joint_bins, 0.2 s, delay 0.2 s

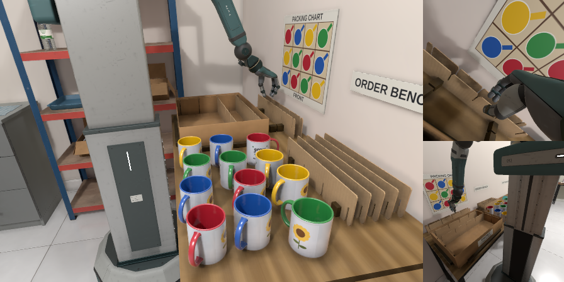R joints 93 85 71 -17 1, 38 -646 148, 1 -7 -100, -7 -100 6, 18, tips 15 30 125, 21 63 126, 4 64 126. Torso joints 963. Base. Camera -1060 -148 442, 90 -18 -41, -21 -98 -5

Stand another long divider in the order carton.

127 135 114 136 128 48 128 128 128 128 128 128 128 128 128 128 128 128 128
